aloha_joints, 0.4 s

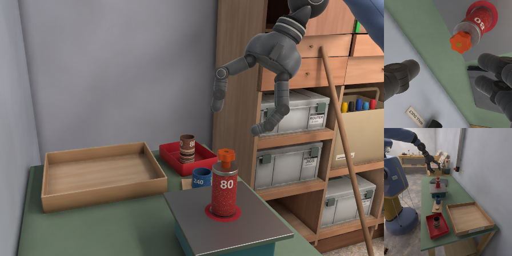R joints 144 31 -109 121 -61 16 14, 680 -6 1132, 47 23 -85, -88 20 -43, 69, tips 0 -46 175, 15 45 176, -15 46 176. Torso joints 467. Camera 727 656 1338, 7 -94 -34, -100 -8 2
[2.522, 0.536, -1.896, 2.108, -1.064, 0.276, 0.252, 0.46, 0.000, -0.046, 0.175, 0.015, 0.045, 0.176, -0.015, 0.046, 0.176, 0.467]

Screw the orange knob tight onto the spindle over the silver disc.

[2.549, 0.586, -1.885, 2.192, -1.024, 0.142, 0.295, 0.46, 0.000, -0.046, 0.175, 0.015, 0.045, 0.177, -0.015, 0.046, 0.176, 0.466]
